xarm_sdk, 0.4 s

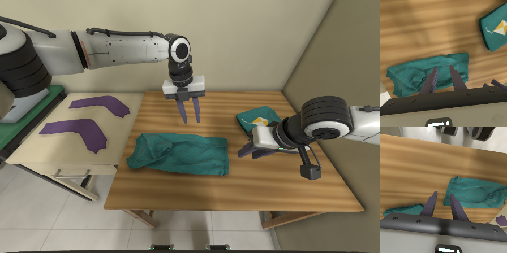R 395 -197 117, 27 15 -95, 3 99 17, 41. L 534 -6 146, -1 -17 -99, -8 -98 17, 39. Base. Head 0 49. Camera 148 0 542, 66 0 -75, 0 -100 0
right.set_servo_cartesian([394.8, -197.2, 117.0, 170.1, 15.1, 175.6])
right.set_gripper_position(269)
left.set_servo_cartesian([534.2, -5.6, 146.2, 170.1, -0.1, -4.5])
left.set_gripper_position(256)
base.move(0.0, 0.0, 0.0)
head.move(0.1, 48.8)

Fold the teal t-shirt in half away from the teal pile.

right.set_servo_cartesian([398.4, -190.1, 117.0, 170.2, 15.1, 176.8])
left.set_servo_cartesian([533.9, -16.1, 146.3, 170.1, -0.1, -5.8])
left.set_gripper_position(260)
base.move(0.0, 0.0, -1.9)
